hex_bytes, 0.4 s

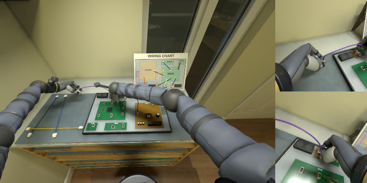R -196 564 526, -32 94 7, 2 -6 100, 0, tips 16 35 124, 17 56 125, 7 45 63, -10 43 56, -22 42 51. L -409 532 520, 59 80 2, 2 0 -100, 2, tips 15 -34 124, 16 -58 126, 6 -44 67, -10 -42 59, -22 -40 54. Base. Camera 626, 0 71 70, 100 0 0

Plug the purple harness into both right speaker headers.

80C8037EF80F7F1803FFF7F87CF8267FA82D827800800800800800800800800800800800800800800800FFF800800800800800800800800800800800800800800800800800800
